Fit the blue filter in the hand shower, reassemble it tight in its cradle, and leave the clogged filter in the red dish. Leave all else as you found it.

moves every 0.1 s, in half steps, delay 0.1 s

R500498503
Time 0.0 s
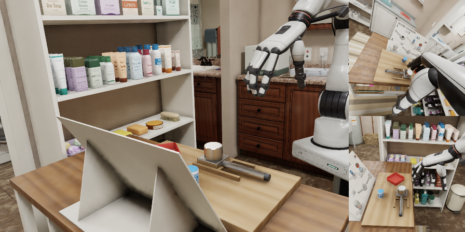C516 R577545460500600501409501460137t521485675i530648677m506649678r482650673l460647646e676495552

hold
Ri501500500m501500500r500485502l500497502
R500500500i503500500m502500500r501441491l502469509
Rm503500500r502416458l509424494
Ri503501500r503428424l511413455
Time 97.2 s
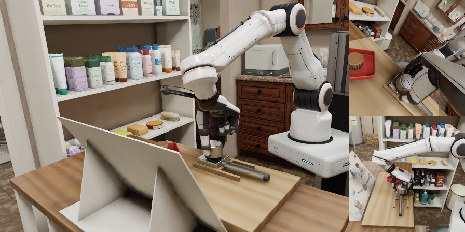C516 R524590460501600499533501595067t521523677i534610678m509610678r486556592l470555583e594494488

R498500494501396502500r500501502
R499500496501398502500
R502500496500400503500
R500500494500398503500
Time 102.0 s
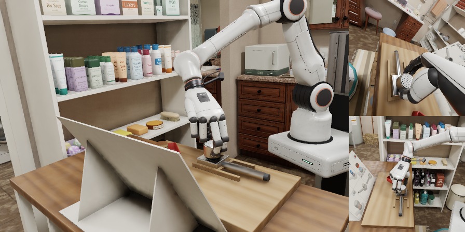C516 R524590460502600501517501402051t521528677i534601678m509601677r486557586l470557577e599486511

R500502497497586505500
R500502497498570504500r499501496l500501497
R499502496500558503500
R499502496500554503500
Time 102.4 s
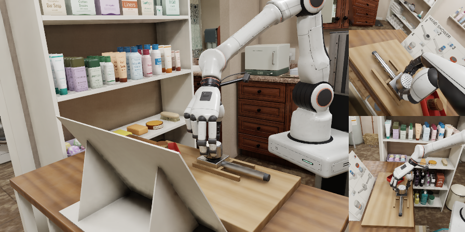C516 R524590460502600500458501409051t521528677i534601678m509600677r486558582l470558574e617480516

R499502496500548503500r500502499l500501499
R499502496500538503500
R499502496501530502500
R499502496501530502500r499502499
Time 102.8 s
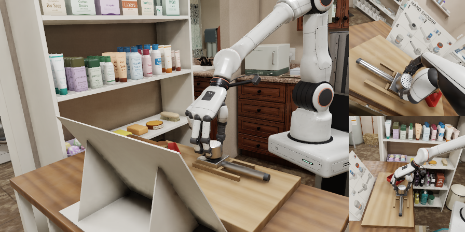C516 R524591460501600500430501428051t521528677i534601678m509600677r486560580l469559572e626479518

R499502496501530502500
R499502496500530503500
R500502494501530502500
R499502493501528502500
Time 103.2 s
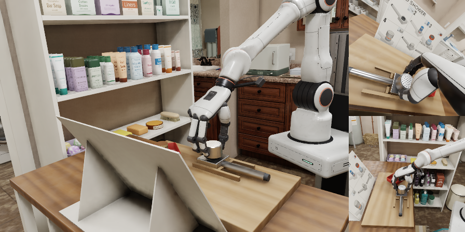C516 R524591460501600500414501449051t521528677i534601678m509600677r485561579l469560572e629479520

R499502493501528502500
R499502493500530500500
R499502493500530500500
R499502493501530502500
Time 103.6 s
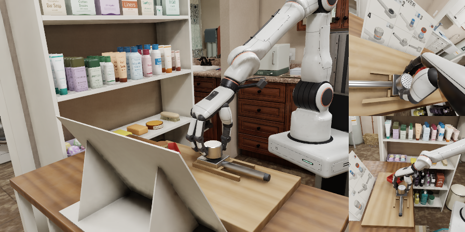C516 R524591460501600499406501467051t520528677i534601678m509600677r485561579l469560572e630479520

R499502493501530502500
R498504494501528502500
R499504496500534500500
R499504496502552499500
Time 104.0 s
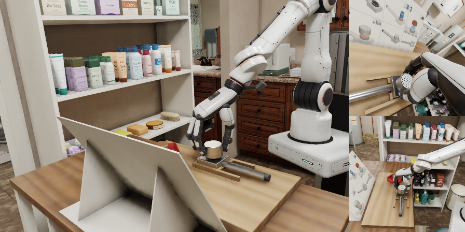C516 R524591460500600499400500493051t520528677i534601678m509601677r485561579l469560572e629479519

R498504494503564500500
R498504494503572500500
R497504497502584499500
R497504497502596499500
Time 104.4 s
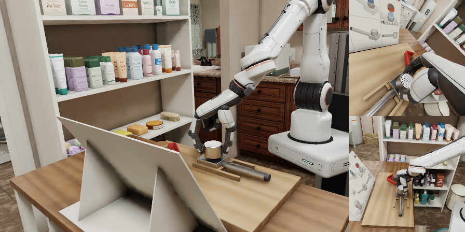C516 R524591461500600499408500539051t520528677i534601678m509600677r485561579l469560572e624480514

R497504497502602499500
R497504497502604499500
R499504496503606497500t505524495
R499504496502608496500
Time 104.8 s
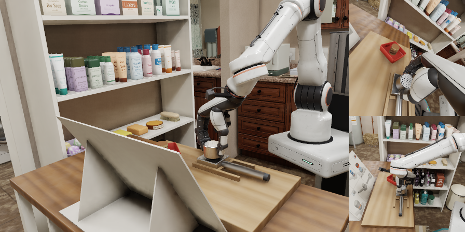C516 R524591461499600499462500593051t520528677i534601678m509600677r485561579l469560572e610485498

R499504496500608497500
R497504497500606497500
R497506497500608497500
R499506498499600498500t502518497i499490498m500493498
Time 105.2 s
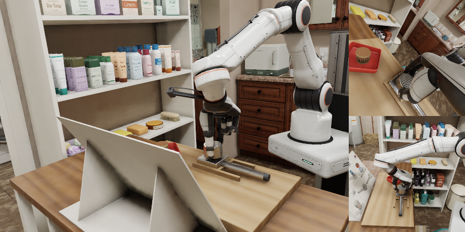C516 R525591460499600500543500590051t522528677i534601678m509600677r485561579l469560572e593495487

R499504498499560498500t501506499i500497499m500498499
R499502498499520498500t500499500i500501500m500501500
R499502498499504498500t501499500i500502500m500502500
Rt501499500i500502500m500502500
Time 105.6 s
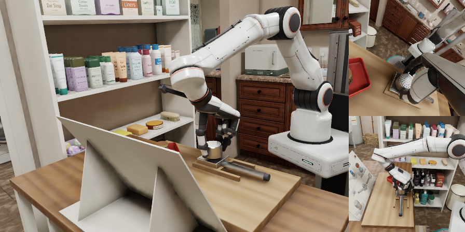C516 R525591460499600500573500568055t521526677i534602678m509601677r485561579l469560572e585500487

Rt501499500i500503500m500503500
Rt501496500i500507500m500506500r500499502l500499502
Rt501495500i500507500m500507500r500500505
Rt500496500r500497508l501497507
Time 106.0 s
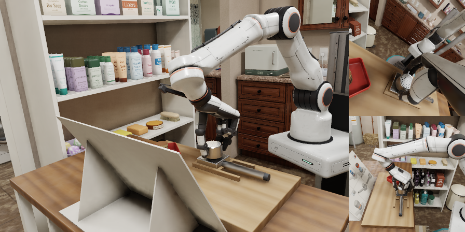C516 R525591461500600500573500568062t522523677i534607678m509606677r485561581l468559573e585500487

R497504497500496500500t499500500r500499504l501499504
R496504495500480500500t500502500r501496506l501498507
R498502494502460499500t500502500r500498507l501499506
R499500496500432500500
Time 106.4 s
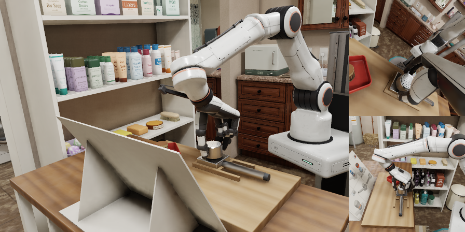C516 R525591460500600500561500579067t521522677i534610678m509610677r486557590l469556581e587499487

R499502496501408502500r500500503
R499500496501398502500r500501501l501500501
R498500494501396502500
R499500496501398502500r500500501
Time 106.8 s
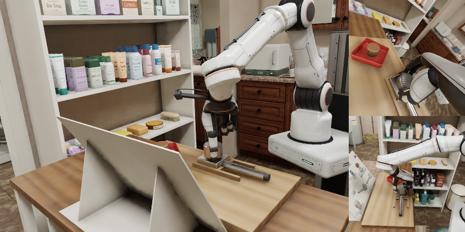C516 R525591460501600499501501600067t521523677i534610678m509610677r486557593l470556584e597492489

R500502494501398502500
R500500494501396502500
R500500494500398503500
R500502497500400503500
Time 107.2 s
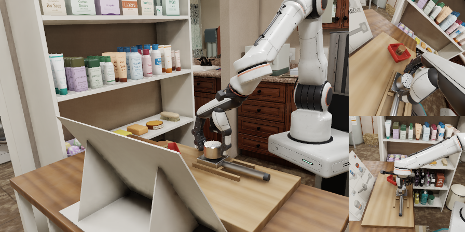C516 R524591460501600500429501571067t521523677i534610678m509610677r486557594l470556584e613483501

R500502497498404501500
R502500496497420503500
R500500497497438503500
R500500497497446503500
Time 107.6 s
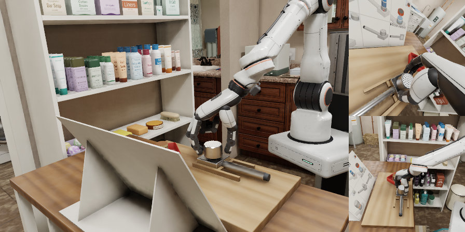C516 R525591460501600501401501511067t521523677i534610678m509610677r486557594l470556584e625479515

R499500498498450501500
R497500497498458501500
R497502497498468501500
R497502497498472501500
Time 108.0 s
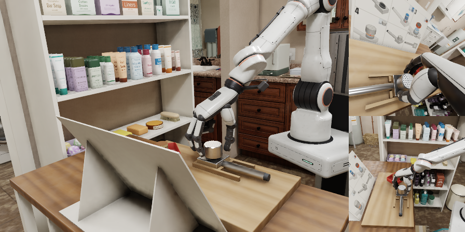C516 R525591460501600501403501475067t521523677i534610678m509610677r486557594l470556584e630479520

R497502497497472500500
R497504497497472500500
R499504498500472500500
R499504498500472500500
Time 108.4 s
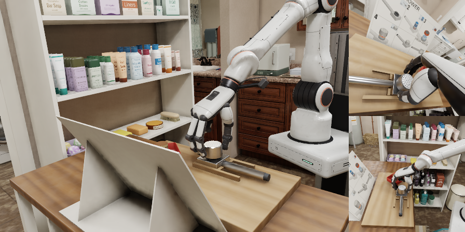C516 R524591460500600501411500454067t521523677i534610678m509610677r486557594l470556584e631479520

R499502496499472498500
R499502496499470498500
R497502497500470500500
R499502496500470500500
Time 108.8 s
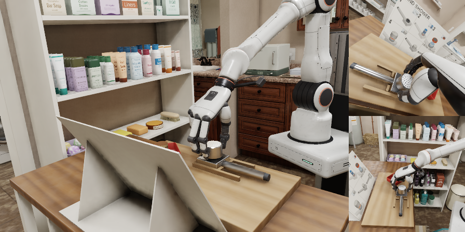C516 R524591460500600501424500435067t521523677i534610678m509610677r486557594l470556584e629479519

R499504496499468498500
R497502497499468498500
R497502497499462498500
R500504497502448499500
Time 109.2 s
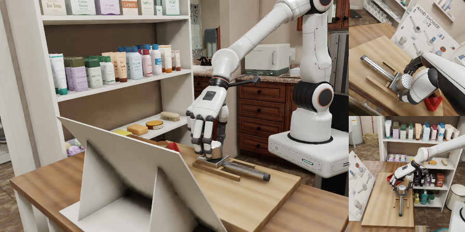C516 R524590460500600500443500418067t521523677i534610678m509610677r486557594l470556584e625479518

R497504497502440499500
R497504497500432497500
R499504498500420497500
R499506498500410497500
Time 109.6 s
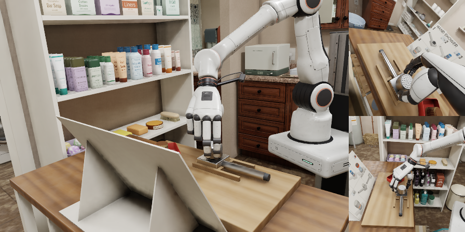C516 R524590460499600500489500401067t521523677i534610678m509610677r486557594l470556584e614481515

R496506498502404496500
R496506498505400496500
R499506498505398496500
R499506498505408496500t500504500i500497500m500497500
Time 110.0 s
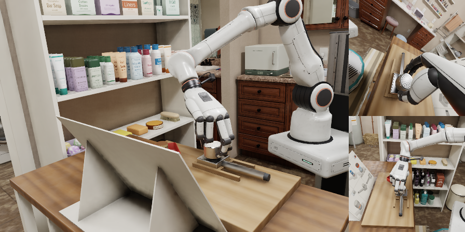C516 R524590460498600499560501420067t521523677i534610678m509610677r486557594l470556584e595488509

R496508498505446496500t500505500i500495500m500496501
Rt500505500i500495500
R499506498505498496500t500504500i500495500m500495500
Rt500504500i500495500m500494500
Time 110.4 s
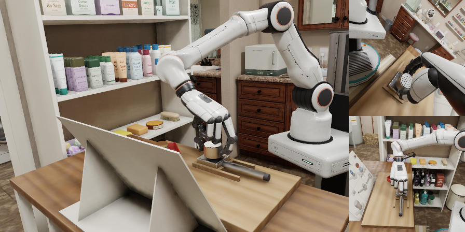C516 R524591460499600499583500444057t521527677i534605678m509606678r486557594l470556584e585494504

Rt500499500i500495500m500494500
R499504498i500499500m500495500
Rt500506499i499497499m500498499r500500499
Rt501517497i499494499m500496498r500501496l500500497
R499504498500510500500t502524495i499490498m500492497r500500496
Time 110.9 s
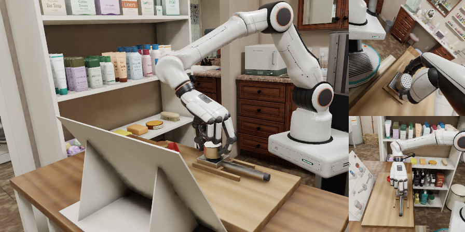C516 R524591460500600500583500444053t521527677i534602678m509601678r486557594l470556584e585494503

R497504497500550500500t502524495i499489498m500490497r500500496l501501496
R497504497500590500500i499488498m500489497r500500496l501501496
R499504498498606501500r500500496
R499502498500608503500r500501496l500501497
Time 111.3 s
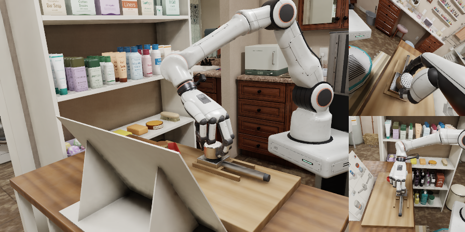C516 R524591460501600501558500419051t521530676i534602678m509601678r486557589l470557580e591490508

R499502498498602504500r500501496l500501497
R499504498498594504500
R499504498498580504500r499501496l500501497
R499502498498566504500
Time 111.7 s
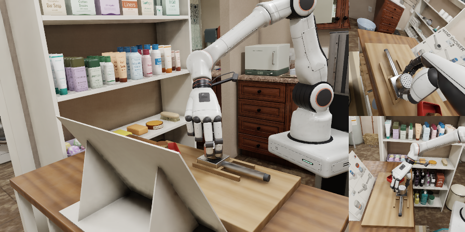C516 R524591460502600501484501401051t521529676i534601678m509600678r486558584l470558576e611482515

R499502498501558504500r499501497l500501497
R499504498501554504500
R500502497500544503500r500502498
R500502497501534502500
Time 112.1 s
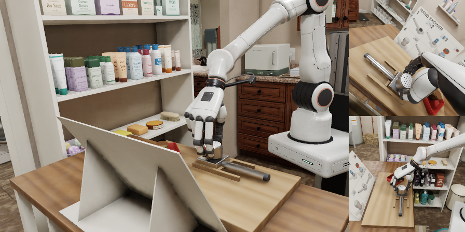C516 R524591460501600500441500419051t521529676i534601678m509600678r486559581l469559573e623480518

R499502496501530502500
R499502496501528502500
R499502496501528502500t504523496r500501499
R499502496501530502500
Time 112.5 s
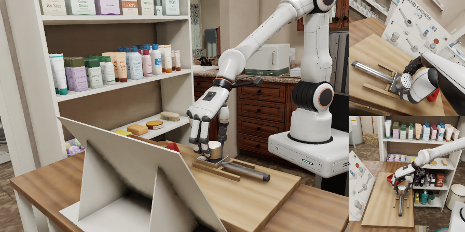C516 R524591461501600499423500436051t521529676i534601678m509601678r486560580l469559572e628479519

R499502496501530502500
R499502493501528502500
R499502493500528500500
R499502493500528500500
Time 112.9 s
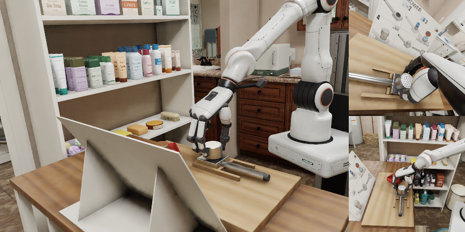C516 R524591461500600500411500455051t522529677i534601678m509600678r486561579l469559572e630479520

R500504494501528502500
R500504494501530502500
R500502494502530499500
R499504496502528499500
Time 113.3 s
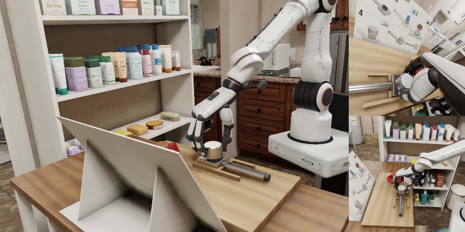C516 R524591461500600499402500479051t521529677i534601678m509600678r486561579l469559572e630479520

R499504496503538500500
R499504496503554500500
R498504494501562502500
R498504494500572500500
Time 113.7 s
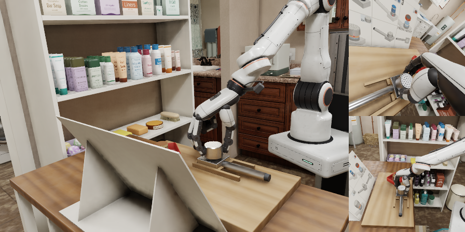C516 R524591461501600499400501507051t521529677i534601678m509600678r486561579l469559572e627479517

R497504497502584499500
R497504497503594497500
R498504494503602497500
R499506496503604497500
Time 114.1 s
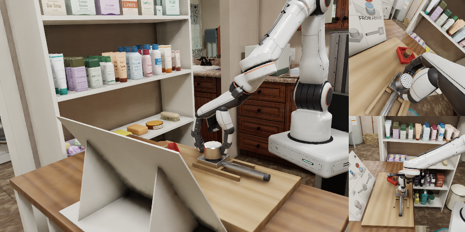C516 R524591461499600499430500572051t521529677i534601678m509600678r486561579l469559572e613483502

R499506496502608496500
R499506496502608496500
R499506496500606497500
R497506497500606497500
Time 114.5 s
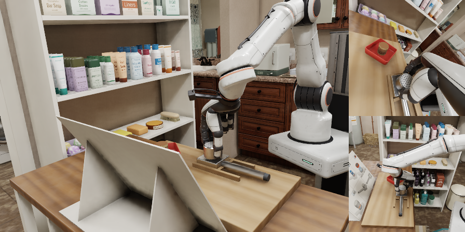C516 R525591461499600500495500600051t521529677i534601678m509600678r486561579l469559572e601490491

R497506497499606496500
R497504497499596496500t503517497i498492498m500493498
R499504498497558497500t501505499i500498499m500498499
Rt500499500i500501500m500501500
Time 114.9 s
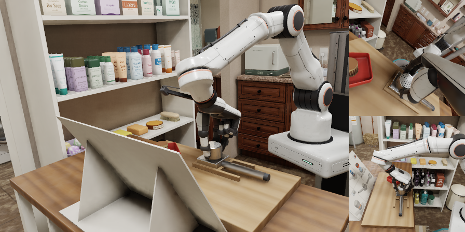C516 R525591460499600501571500570051t521529677i534601678m509600678r486561579l469559572e585500487

Rt501499500i500502500m500501500
R497502497t501499500i500502500m500502500
Rt501499500i500503500m500503500
Rt501495500i500506500m500508500r500499502l500499502
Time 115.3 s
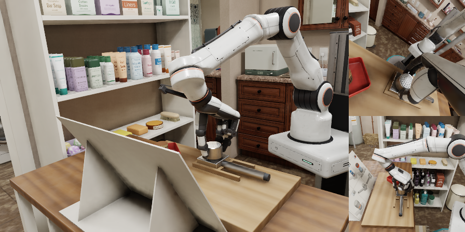C516 R525591460499600500573501568055t521526677i534603678m509602678r486561579l469559572e585500487

Rt500494500i500507500m500508500r500499505l500498505
Rt500496500i500505500m500505500r500498505
R499502496502496499500t500500499r500498509l501498507
R499502496502480499500t500502500r500499506l501500505
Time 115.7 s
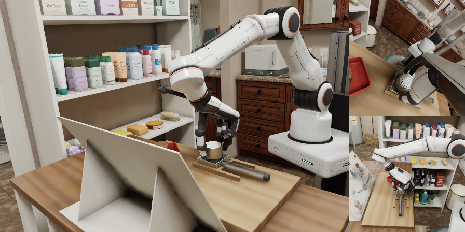C516 R525591460500600499573501568068t521521677i534610678m509610678r486559584l469557576e585500487

R499504496500456500500r500500505l501500504
R499502496500428500500r500500503l501500502
R496500495501408502500r500500503l500500502
R498500494501398502500l500500502
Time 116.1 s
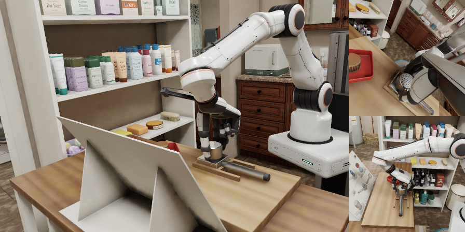C516 R525591460500600499547501588066t521523677i534610678m509610678r486558590l470557582e590497487

R499502496501396502500r500499502l500499502
R499502496501396502500
R499500496501398502500l501499501
R500500494500398503500
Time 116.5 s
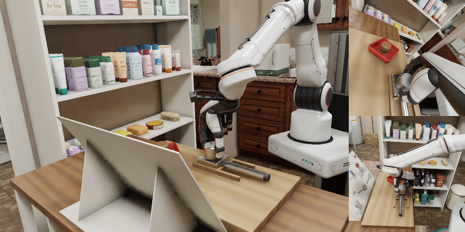C516 R524592460501600499469501595066t521523677i534610678m509610678r486557593l469556584e605487494

R502500496500398503500
R502500496500400503500
R500502497498406501500
R500502497497422503500
